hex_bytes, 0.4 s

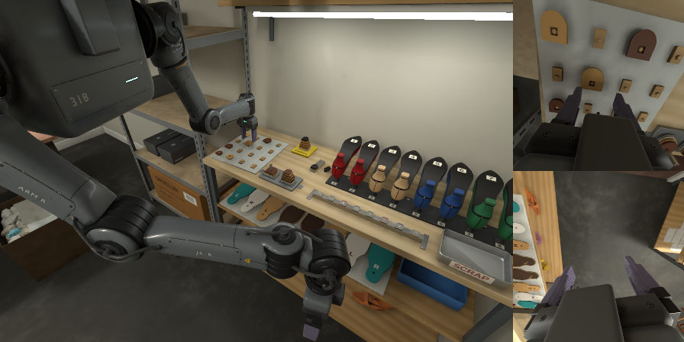R 110 583 263, 0 100 0, -36 0 -93, 94. L -65 635 1181, 0 100 0, 82 0 -57, 60. Base. Camera 699, -2 59 81, 100 4 0

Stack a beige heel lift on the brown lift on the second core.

8008008008008008000008717538B68008008005DA800800800
